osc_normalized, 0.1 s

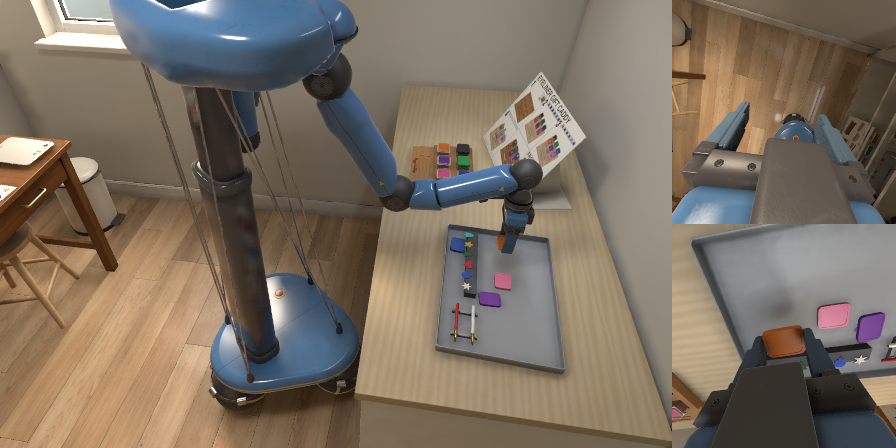R 393 -588 914, 0 -1 -100, -78 -62 1, 54. L 245 497 962, 14 25 -96, 70 -71 -8, 94. Base. Camera -569 -1019 1840, 48 57 -67, 76 -65 -1

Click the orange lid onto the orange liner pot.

[0.088, 0.146, -0.002, -0.012, -0.011, -0.001, 0.06, 0.000, 0.000, 0.000, 0.000, 0.000, 0.000, -1.00, 0.000, 0.000, 0.000]
